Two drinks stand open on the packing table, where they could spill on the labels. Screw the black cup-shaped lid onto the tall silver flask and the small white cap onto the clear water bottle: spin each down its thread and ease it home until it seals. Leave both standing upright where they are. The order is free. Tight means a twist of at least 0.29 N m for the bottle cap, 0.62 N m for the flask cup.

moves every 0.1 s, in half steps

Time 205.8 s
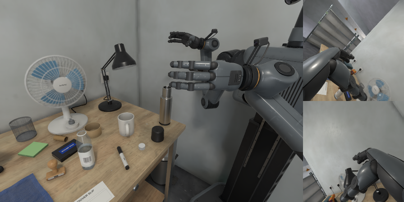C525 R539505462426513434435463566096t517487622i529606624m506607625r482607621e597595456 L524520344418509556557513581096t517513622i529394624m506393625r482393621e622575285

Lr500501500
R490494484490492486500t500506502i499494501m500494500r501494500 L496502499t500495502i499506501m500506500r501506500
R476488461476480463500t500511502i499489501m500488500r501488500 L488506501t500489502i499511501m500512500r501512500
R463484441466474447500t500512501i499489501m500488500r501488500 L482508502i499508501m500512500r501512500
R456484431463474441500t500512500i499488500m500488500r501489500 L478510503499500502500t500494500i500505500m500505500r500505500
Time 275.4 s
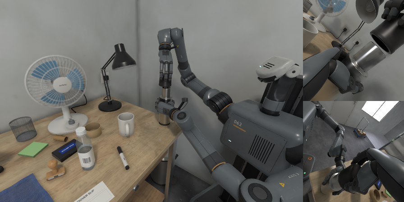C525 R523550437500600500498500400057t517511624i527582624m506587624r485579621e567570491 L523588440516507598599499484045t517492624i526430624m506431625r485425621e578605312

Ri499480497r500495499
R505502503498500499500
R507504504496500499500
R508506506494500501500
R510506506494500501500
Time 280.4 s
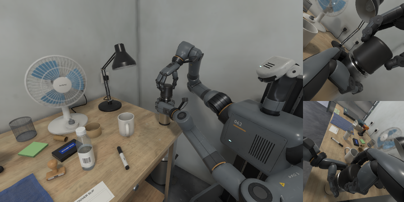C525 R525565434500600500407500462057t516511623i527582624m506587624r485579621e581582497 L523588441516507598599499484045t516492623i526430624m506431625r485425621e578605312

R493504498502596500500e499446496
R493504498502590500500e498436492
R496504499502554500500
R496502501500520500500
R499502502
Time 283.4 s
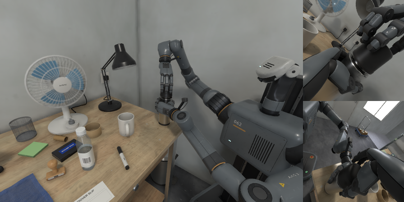C525 R525565436501600500499500400080t517499623i528595625m506595624r483594621e577575495 L522588440516507598599499484045t516491623i526430624m506431625r485425621e578605312

hold
Rt500505500i500497500m500497500r500497500
Rt500507500i500495500m500495500r500495500
Rt500507500i500495500m500495500r500495500
Rt500507500i499495500m500495500r500495500
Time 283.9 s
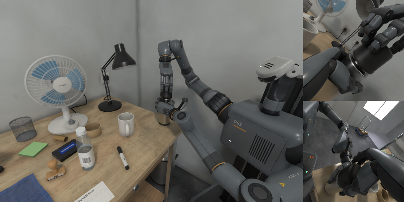C525 R525565436501600501498501400069t517505623i528590625m506590624r484590621e577575495 L522588440516507598599499484045t516491623i526430624m506431625r485425621e578605312

Rt500506500i499495500m500495500r500495500
Rt500506500i500495500m500495500r500495500
Rt500501500i500495500m500500501r500495500
Ri500495500m500501500r500495500
Rt501509500i500496500m500497499
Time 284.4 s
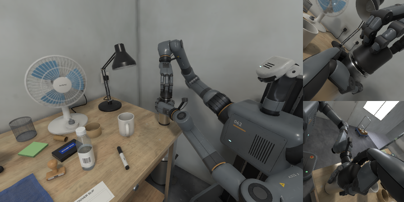C525 R525565436501600501498501400062t516507623i527584625m506588625r484582621e577575495 L522588440516507598599499484045t516491623i526430624m506431625r485425621e578605312

Rt502525498i499489499m500492499
Rt503538493i499481498m500489499
Rt503540491i498478497m500488499
R500500498500506500500t503540490i498477497m500486498r500499500
R501502496500538500500m500485498
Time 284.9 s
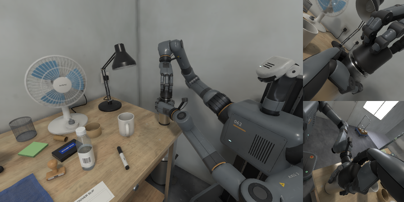C525 R525565436501600501496501400058t516511623i527584625m506588625r484580621e577575495 L522588440516507598599499484045t516491623i526430624m506431625r485425621e578605312

R501502496500574500500i498476496r500494499
R499502496500592500500t505539490
R497502497500596500500
R497502495500596502500e530508505
R495502495500594502500
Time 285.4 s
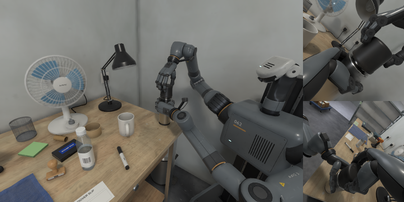C525 R525565435501600500426501433058t516511624i527584625m506587625r485579621e587578498 L523588440516507598599499484045t516491623i526430624m506431625r485425621e578605312

R495502497500594500500
R495504497500594500500
R495504497500596500500e480466493
R494504500500588500500
R494502501502556500500
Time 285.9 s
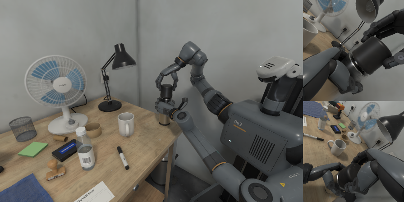C525 R524565434501600499400501505058t516511624i527583625m506587625r485579620e584571496 L523588440516507598599499484045t516491623i526430624m506431625r485425621e578605312

hold
hold
R499502502500500500500
hold
hold
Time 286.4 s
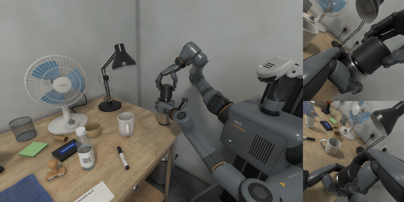C525 R524565434500600499402501521058t516511624i527583625m506587625r485578620e583570496 L522588440516507598599499484045t516491623i526430624m506431625r485425621e578605312

R500500500
hold
hold
hold
Rt504535492i499480497m500488498r500497500
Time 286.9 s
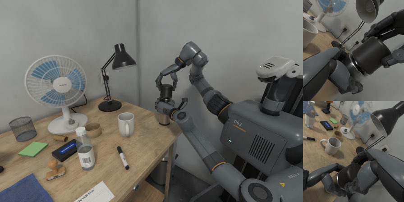C525 R524565434501600499402501521058t516511624i527583625m506587625r485578620e583569496 L522588440516507598599499484045t516491623i526430624m506431625r485425621e578605312

Rt501515499i499492500m500495500r500499500
Rt500499500i500501500m500501500r500501500
Rt500499500i500501500
Rt500499500i500502500m500502500r500502500 Li498521495r501508498
Rt500499500i500502500m500502500r500503500
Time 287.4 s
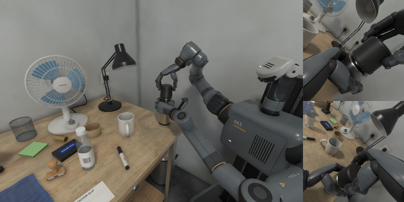C525 R524565434500600499402501521063t516508624i527585625m506589625r484580621e583569496 L522588440516507598599499484045t516491623i526430624m506431625r485425621e578605312

Rt500496500i500504500m500504500r500505500
Rt500489499i501509500m500509500r499512500
Rr499512500
Rt500495500i500504500m500504500
R500500500500498500500m500499500
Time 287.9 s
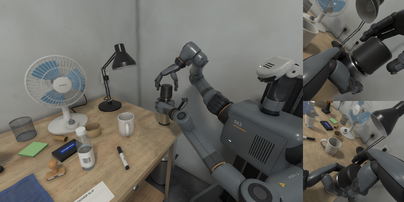C525 R524565434501600499402501521082t516498623i528594625m506598625r483594621e583569496 L522588440516507598599499484045t516491623i526429624m506431625r485425621e578605312

R502500501500468500500m500497500
R505502503500430500500t500501500
R505502505498410500500
R505500505498406500500e516536506
R503498503498406500500
